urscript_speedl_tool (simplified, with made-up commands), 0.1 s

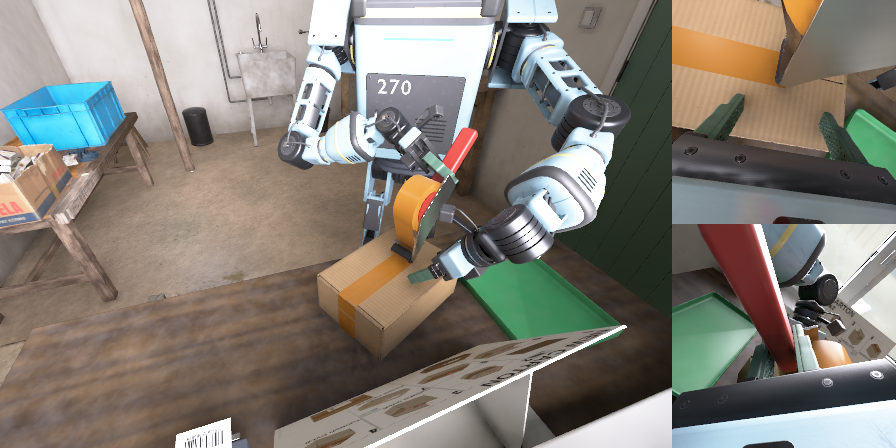R 230 315 586, 46 23 -86, -54 -70 -47, 22. L 188 466 478, -42 78 47, 75 0 66, 93. Base. Camera 586, -1 59 81, 100 2 0

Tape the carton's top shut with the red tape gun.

right: speedl(in_tool([0.073, -0.117, -0.021, -0.10, 0.02, -0.19]), a=5)
right: rq_move(254)
left: speedl(in_tool([0.000, 0.000, 0.000, 0.00, 0.00, 0.00]), a=5)
left: rq_move(40)
set_base([0.000, 0.000, 0.00])
